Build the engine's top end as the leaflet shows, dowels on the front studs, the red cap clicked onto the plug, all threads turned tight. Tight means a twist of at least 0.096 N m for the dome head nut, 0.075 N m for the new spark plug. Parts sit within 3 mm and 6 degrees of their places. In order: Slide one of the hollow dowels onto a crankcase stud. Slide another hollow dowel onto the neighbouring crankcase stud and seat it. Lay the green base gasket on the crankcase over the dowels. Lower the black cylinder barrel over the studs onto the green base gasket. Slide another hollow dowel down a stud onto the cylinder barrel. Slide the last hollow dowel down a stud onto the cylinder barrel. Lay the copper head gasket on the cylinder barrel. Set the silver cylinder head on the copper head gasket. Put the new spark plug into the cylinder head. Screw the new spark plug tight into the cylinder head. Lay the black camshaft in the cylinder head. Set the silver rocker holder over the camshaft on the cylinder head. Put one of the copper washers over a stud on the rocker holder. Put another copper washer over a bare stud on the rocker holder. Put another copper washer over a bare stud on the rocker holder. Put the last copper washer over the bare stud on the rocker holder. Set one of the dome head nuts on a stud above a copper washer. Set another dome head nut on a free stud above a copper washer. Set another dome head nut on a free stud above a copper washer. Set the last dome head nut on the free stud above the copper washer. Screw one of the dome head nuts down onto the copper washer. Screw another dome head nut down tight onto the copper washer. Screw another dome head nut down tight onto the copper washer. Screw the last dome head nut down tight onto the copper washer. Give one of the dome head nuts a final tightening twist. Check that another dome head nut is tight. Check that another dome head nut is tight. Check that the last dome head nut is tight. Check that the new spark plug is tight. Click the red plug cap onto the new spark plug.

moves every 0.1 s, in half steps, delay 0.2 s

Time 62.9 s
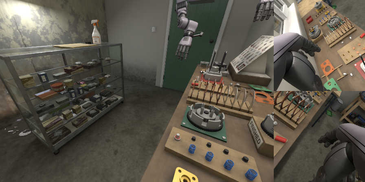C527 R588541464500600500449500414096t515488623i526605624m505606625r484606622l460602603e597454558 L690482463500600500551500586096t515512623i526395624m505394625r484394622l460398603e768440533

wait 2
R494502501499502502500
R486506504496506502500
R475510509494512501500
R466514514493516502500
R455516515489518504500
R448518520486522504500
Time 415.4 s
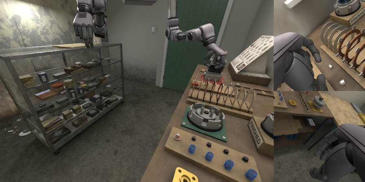C527 R444515397500600500516500401024t515527624i522566626m505566625r489541566l473538560e430500495 L609551413488599488429500571014t515474609i523433609m505456574r489460566l473463559e571502514

L493590496494474507500
L495572496495480505500
L496548499497486503500
L499530502499492504500
L500512500499496502500
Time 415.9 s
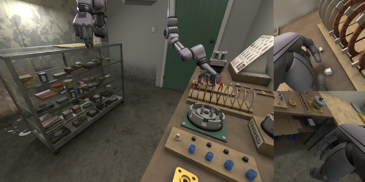C527 R444515397500600500516500401024t515527624i522566626m505566625r489541566l473538560e430500495 L607577412484597481414496551014t515474609i523433609m505456574r489460566l473463559e567502506

hold
L500500500
hold
hold
hold
L501506496
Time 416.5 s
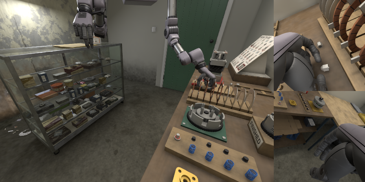C527 R444515397500600500516500401024t515527624i522566626m505566625r489541566l473538560e430500495 L607581412484597479412495547014t515474609i523433609m505456574r489460566l473463559e567501504

L505512491
L506518485
L505522483500498500500
L503522488
L502518494
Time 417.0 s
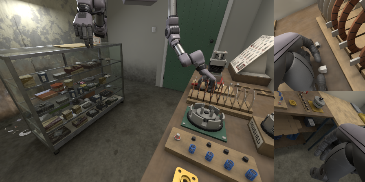C527 R444515397500600500516500401024t515527624i522566626m505566625r489541566l473538560e430500495 L608584410484597480412495547014t515474609i523433609m505456574r489460566l473463559e568501500

L502514499
L500512500
hold
hold
hold
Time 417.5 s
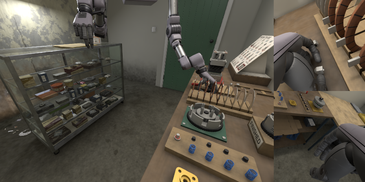C527 R444515397500600500517500401024t515527624i522566626m505566625r489541566l473538560e430500495 L608588408485597479411496546014t515474609i523433609m505456574r489460565l473463559e569499495

Lt500496500i500503500
Lt500495500i499505500
hold
L498508501i499505500
Lt500499500i499505500
Lt500498500i499505500
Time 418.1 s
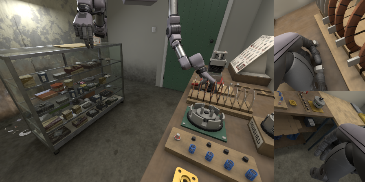C527 R444515397500600500516500401024t515527624i522566626m505566625r489541566l473538560e430500495 L608588408485597480411496546007t515469609i522438609m505456574r489460565l473463559e568499495

Lt500502500i500501500
Lt501499499i500502499m500500499r500499500l500500499
Lt501496498i500504497m500500497r500499498l500500497
Lr500500497
L497506503t500494498i499505498m500500497r500500497
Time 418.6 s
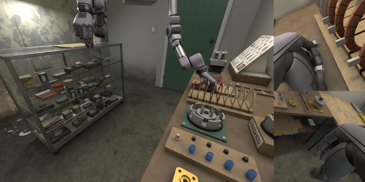C527 R444515397500600500516500401024t515527624i522566626m505566625r489541566l473538560e430500495 L608588408485597480411496546005t516469608i522442610m505456574r489460565l473463559e569499495

L495502503m500500497r500500497l500500498
L495496503499500502500m500500497l500500498
L497488503m500500497r500500497l500500498
L499482502t501496499i500503499m500500497r500499497l500499498
L500478500t501498499i500502499m500500497
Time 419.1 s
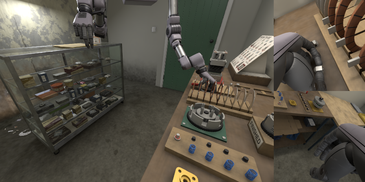C527 R444515397500600500516500401024t515527624i522566626m505566625r489541566l473538560e430500495 L608587408484597479412496546003t515468608i522443609m505456569r489460560l473463555e568500496

L499484498i500501499m500500499r500499500l500499499
L498494499l500499500
Li500502499m500500502r500500502
hold
hold
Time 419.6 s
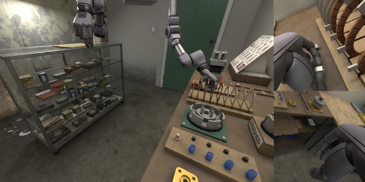C527 R444515397500600500516500401024t515527624i522566626m505566625r489541566l473538560e430500495 L608583409484597479412495546003t515468608i522442609m505456567r488459559l473461554e568500498

L505490505502500499500
L508478510504502495500
L513460520508502488500
L519444530513502483500
L524424540516504479500t501499500r500500501l500500501
L528408549519506474500
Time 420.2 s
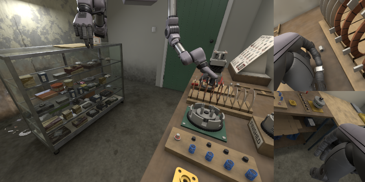C527 R444515397500600500516500401024t515527624i522566626m505566625r489541566l473538560e430500495 L610579411489598483412498547003t515468608i522442609m505456568r488459560l473461554e567501502

L531402554522506471500t501497499i500503498r500500499
L531400554522504471500i500504498m500500499l500500499
L533398555522504471500t501496499m500499498r500499498l500500498
L532398556524504471500m500500497r500499498
L533398555524506471500t501495498m500500497r500499498l500499498
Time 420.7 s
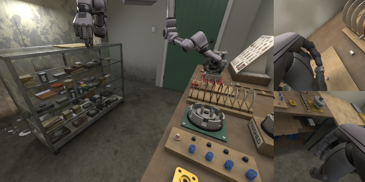C527 R444515397500600500517500401024t515527624i522566626m505566625r489541566l473538560e430500495 L619552426514599502415511552003t515468608i522443609m505456567r488459559l473461554e567502517

L535402555523506469500i500505498m500500498r500499498
L538412564526506466500m500499498
L541426571529506462500
L548456582534506458500
L554486591538508452500
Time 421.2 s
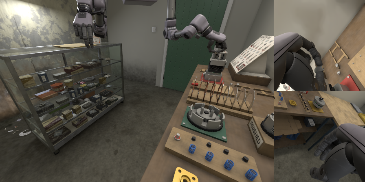C527 R444515397500600500517500401024t515527624i522566626m505566625r489541566l473538560e430500495 L628528441539590519422521559003t515467608i522443609m505455564r488457557l472460552e570502525

L555510594536508450500
L554520591536508452500i500504499
L550522584532508457500t500496499i500503499m500500501
L543520572526506464500t500498500i500502499m500501502r500501501l500501501
L534516557522504471500m500501503r500501502l500501502
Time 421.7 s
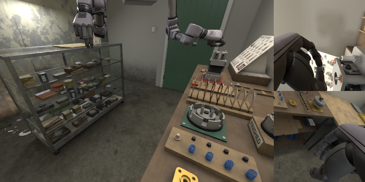C527 R444515397500600500517500401024t515527624i522566626m505566625r489541566l473538560e430500495 L643522466573555540438530573003t515467608i522443609m505455563r488457556l472460552e579495544

L525512544518504478500m500501503r500501503
L517508528512502487500m500500503l500500502
L512506518506502491500
hold
hold
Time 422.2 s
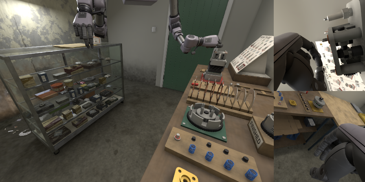C527 R444515398500600500517500401024t515527624i522566626m505566625r489541566l473538560e430500495 L653525481586527544449529581003t515468609i522443609m505456567r488458559l473461554e586489554

L500500500500498500500
hold
hold
hold
hold
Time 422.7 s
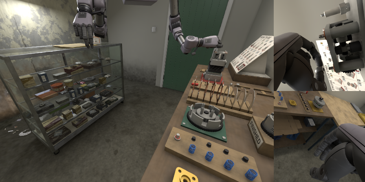C527 R444515397500600500516500401024t515527624i522566626m505566625r489541566l473538560e430500495 L653525482586525544450529581003t515468609i522443609m505456568r488458559l473461554e587489554

hold
L498500501
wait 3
L500504500502500499500
L499508498507502496500
L497510497510502494500
L497512497508500494500
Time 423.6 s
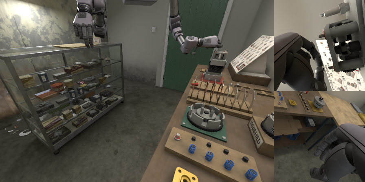C527 R444515397500600500516500401024t515527624i522566626m505566625r489541566l473538560e430500495 L653526482586524545450528582003t515468609i522443609m505456568r488458559l473461554e586489554

L499510498505500495500
hold
L501502502
L501502502
L500504500
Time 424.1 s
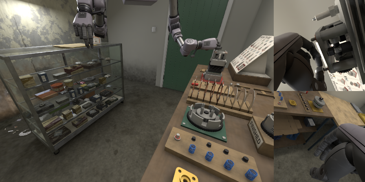C527 R444515397500600500516500401024t515527624i522566626m505566625r489541566l473538560e430500495 L652528481587518545452526584003t515468609i522443609m505456568r488458559l473461554e585491552

hold
L498504499
L500506500
L500508500
L500506500
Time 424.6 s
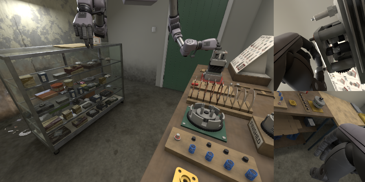C527 R444515397500600500516500401024t515527624i522566626m505566625r489541566l473538560e430500495 L652529481587518545452526584003t515468609i522443609m505456568r488458559l473461554e585491552

L500504500
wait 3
Lt501499499i500501499
Lt501500500i500501500
Lt500501500i500499500
Lt500501500
Lt500502500i500498500
Li500498500
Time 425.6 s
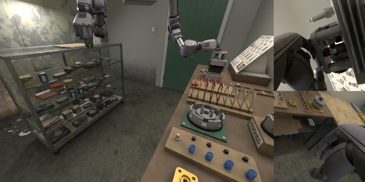C527 R444515397500600500516500401024t515527624i522566626m505566625r489541566l473538560e430500495 L652530481587518545452526584004t515468609i522443609m505456568r488458559l473461554e584491552

Lt500505500i501494500m500500501r500500501l500500501
Lt500505500i501493500m500501504r500501504l500501503
Lt500503500m500501505r500501505l500501504
Li500497500m500500504r500501504l500501503
L500498500m500500503r500501503l500501502
L500494500t501500500
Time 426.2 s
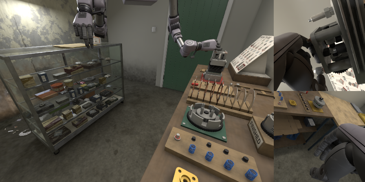C527 R444515397500600500516500401024t515527624i522566626m505566625r489541566l473538560e430500495 L652530482587518545452526584013t515473608i523435609m505457572r489459564l473462558e584491551

L500484500
L500470500
L502464499498498501500
L506464493493494504500
L508470486487490509500
